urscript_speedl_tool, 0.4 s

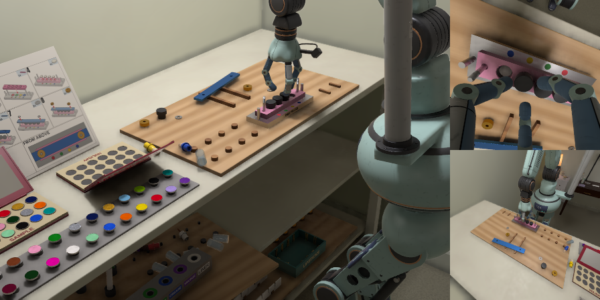R 158 698 1573, 0 100 0, -77 0 -64, 39, tips 0 -27 146, 24 14 146, -24 14 146. Base. Camera 779, -1 50 87, 100 1 0

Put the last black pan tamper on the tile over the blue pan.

speedl(in_tool([-0.103, 0.159, -0.049, 0.00, 0.00, 0.12]), a=5)
rq_move(183)
set_thumb([0.000, 0.000, 0.000])
set_index([0.000, 0.000, 0.000])
set_middle([0.000, 0.000, 0.000])
set_base([0.000, 0.000, 0.000])
